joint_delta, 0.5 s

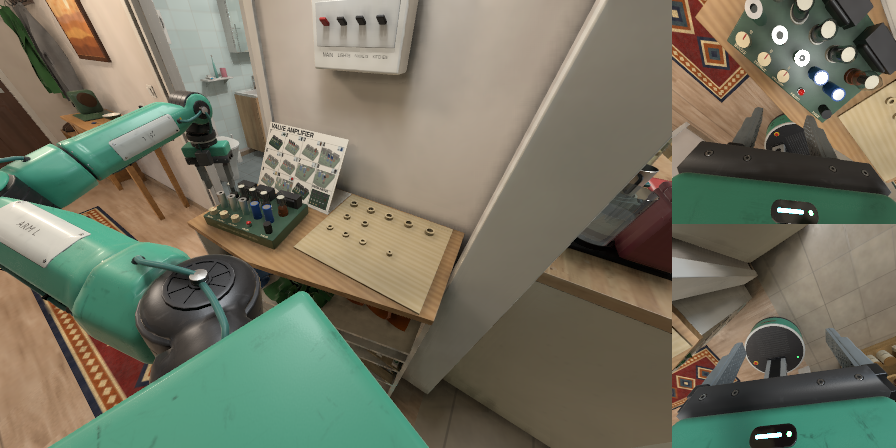R joints 84 38 -61 105 -88 115 -114, 550 -186 250, 0 0 -100, 0 -100 0, 110. L joints 81 124 -71 99 -83 100 -145, 198 758 223, 1 0 -100, 85 -53 1, 57. Torso joints 605. Base. Head 52 40. Camera 105 69 566, 47 60 -64, 79 -62 0

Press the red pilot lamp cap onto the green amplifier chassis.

L500504495502498494495553 B500500500
